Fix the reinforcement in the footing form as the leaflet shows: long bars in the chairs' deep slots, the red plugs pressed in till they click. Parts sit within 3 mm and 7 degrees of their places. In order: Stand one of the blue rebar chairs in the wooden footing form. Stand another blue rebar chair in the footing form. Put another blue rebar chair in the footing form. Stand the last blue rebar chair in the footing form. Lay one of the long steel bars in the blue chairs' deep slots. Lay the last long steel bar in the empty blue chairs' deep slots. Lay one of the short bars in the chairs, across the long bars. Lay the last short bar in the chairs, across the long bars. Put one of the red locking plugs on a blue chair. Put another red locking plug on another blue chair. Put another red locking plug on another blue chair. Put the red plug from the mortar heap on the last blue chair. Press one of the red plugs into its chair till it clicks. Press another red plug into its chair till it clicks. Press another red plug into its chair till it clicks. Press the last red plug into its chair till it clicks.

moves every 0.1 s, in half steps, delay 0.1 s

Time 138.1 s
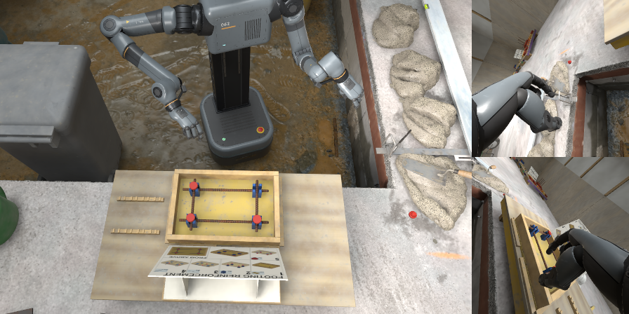C563 R453813433512593465572467438028t517515623i526577625m506544575r487540566e368765533 L618815482532593520432508572029t517485623i526423625m506457574r487460566e572827555

L500500500500500500500 B500501580
L498500501 B500501577
B500501574
B499501569
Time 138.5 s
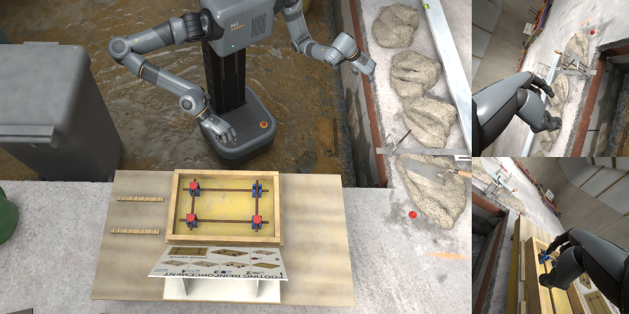C563 R486813428520593469584468457028t517515623i526577625m506544575r487540566e380765504 L635815515526593527416508554029t517485623i526423625m506457574r487460566e572827575

B499501565
B499501559
L499500498 B500501554
R498500501 B500501546
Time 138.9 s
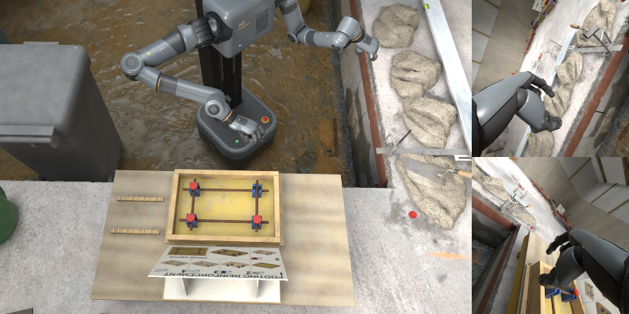C563 R512813430525593473591468474028t517515623i526577625m506544575r487540566e394765484 L642815543520593532407508537029t517485623i526423625m506457574r487460566e569827591

B500501539
R497500500 B499501532
B499501524
L499498498 B499501516
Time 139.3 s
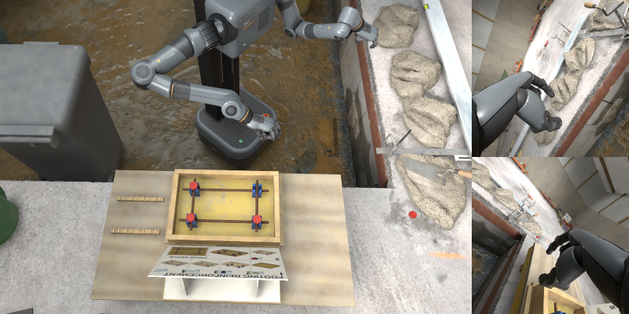C563 R527813433528593476593468485028t517515623i526577625m506544575r487540566e405765473 L644815560517593534404508526029t517485623i526423625m506457574r487460566e566827601

R497500500 B500501509
L500500497
hold
hold
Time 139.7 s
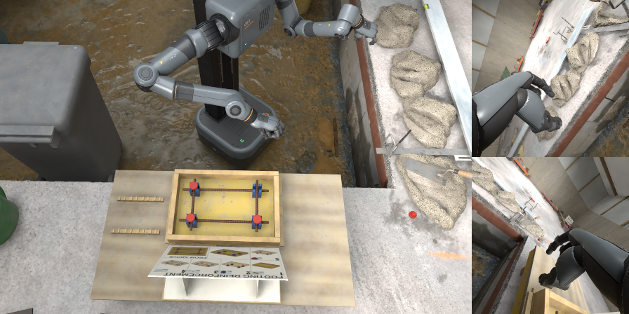C563 R530813434529593477594468487028t517515623i526577625m506544575r487540566e408765470 L644815564516593534403508524029t517485623i526423625m506457574r487460566e565827603

hold
hold
hold
B500500499
B504500495
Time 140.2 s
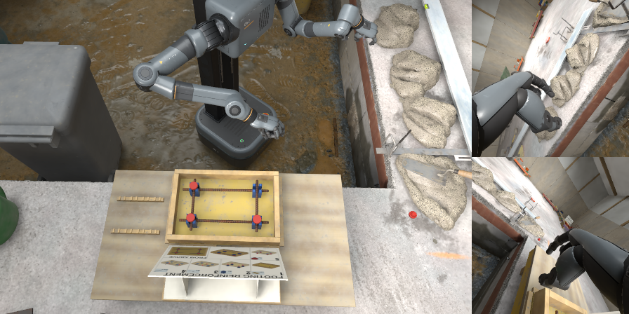C563 R530813434529593477594467487028t517515623i526577625m506544575r487540566e408765471 L644815564516593534403508524029t517485623i526423625m506457574r487460566e565827603

B510500486
B517500473
R502502496 L504502495 B524499458
R499502496 B530498445
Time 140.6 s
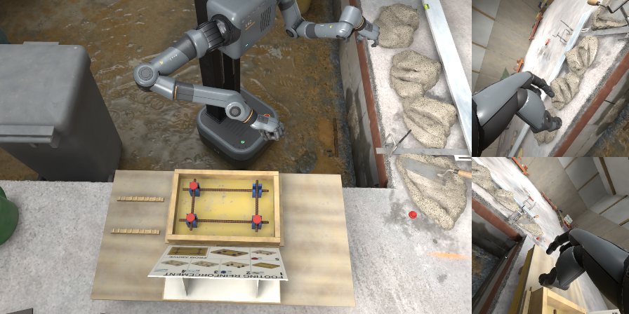C563 R530812431529593476593467485028t517515623i526577625m506544575r487540566e409765470 L647815558517593534404508526029t517485623i526423625m506457574r487460566e568827599

R498502497 L499500496 B536497435
L499500496 B541496429
L499500496 B546496424
B549495419
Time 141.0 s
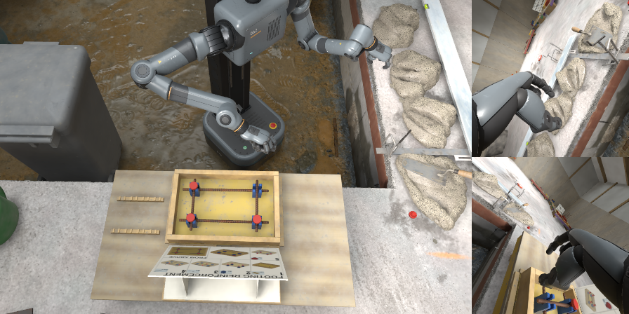C563 R519812416524593472590467470028t517515623i526577625m506544575r487540566e405764474 L654815523522593531409508541029t517485623i526423625m506457574r487460566e583827575

B552494416
R497500500 B554494415
B555494417
B555494419
